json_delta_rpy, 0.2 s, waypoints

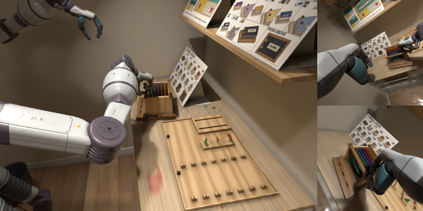R 765 104 173, 7 2 -100, 97 22 7, 2, tips 25 41 133, 27 70 136, 8 56 79. L 588 393 463, 11 -1 -99, -99 11 -11, 30, tips 21 -33 153, 30 -83 155, 6 -83 155. Base. Camera 408 -855 746, 34 77 -54, 90 -44 -5

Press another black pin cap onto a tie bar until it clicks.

{"right": {"position": {"x": 0.3, "y": -0.2, "z": -2.0}, "rotation": {"roll": -0.6, "pitch": -1.0, "yaw": 0.0}, "grip": 0.00, "thumb": {"thumb_x": 1.9, "thumb_y": 10.2, "thumb_z": -4.1}, "index": {"index_x": 1.8, "index_y": -9.7, "index_z": -5.5}, "middle": {"middle_x": 0.0, "middle_y": 0.0, "middle_z": -0.1}}, "left": {"position": {"x": 0.1, "y": 0.2, "z": -0.1}, "thumb": {"thumb_x": 0.2, "thumb_y": -0.2, "thumb_z": 0.1}}, "base": {"forward": -0.1, "left": 0.1, "turn_left": 0.0}}
